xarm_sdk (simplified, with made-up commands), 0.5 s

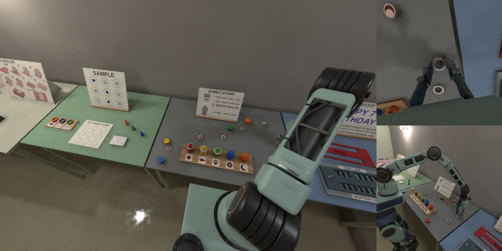R 500 -351 37, 1 0 -100, 1 -100 0, 38. Base. Camera -9 149 773, 57 11 -81, 19 -98 0
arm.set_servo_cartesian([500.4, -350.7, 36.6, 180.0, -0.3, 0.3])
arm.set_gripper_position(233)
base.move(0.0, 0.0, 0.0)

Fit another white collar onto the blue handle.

arm.set_servo_cartesian([454.4, -255.1, 81.2, 180.0, -0.2, 0.4])
arm.set_gripper_position(0)
base.move(-0.1, 0.0, 0.0)
